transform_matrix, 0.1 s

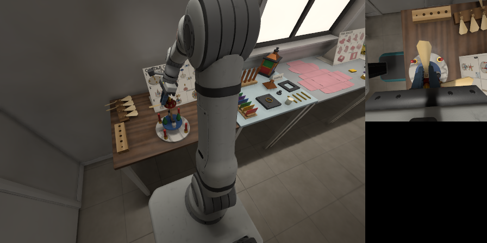R 516 32 251, -2 35 -93, 100 0 -2, 11. Base. Camera -5 123 728, 59 -22 -78, -36 -93 0
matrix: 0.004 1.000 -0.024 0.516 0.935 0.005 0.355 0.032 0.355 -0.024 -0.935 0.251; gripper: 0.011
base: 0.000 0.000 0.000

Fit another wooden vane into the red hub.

matrix: 0.004 1.000 -0.024 0.517 0.935 0.005 0.355 0.032 0.355 -0.024 -0.935 0.250; gripper: 0.026
